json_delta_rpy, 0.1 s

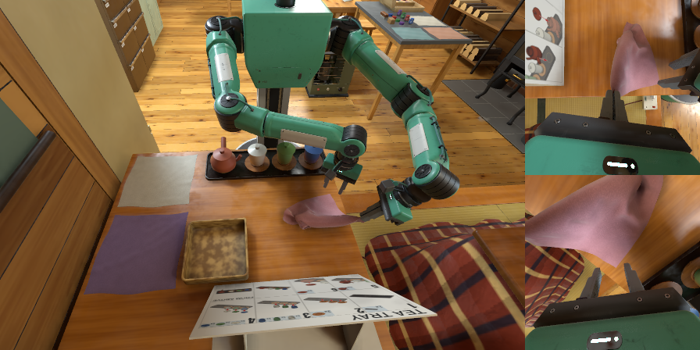R 631 120 82, 0 -1 -100, -58 -82 1, 43. L 768 169 116, -9 -46 -88, -98 18 1, 2. Base. Camera 1104 -180 725, -64 7 -76, 8 100 2

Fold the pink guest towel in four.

{"right": {"position": {"x": -0.4, "y": 0.0, "z": -3.5}, "rotation": {"roll": 0.2, "pitch": 0.1, "yaw": 0.0}}, "left": {"grip": 0.04}}
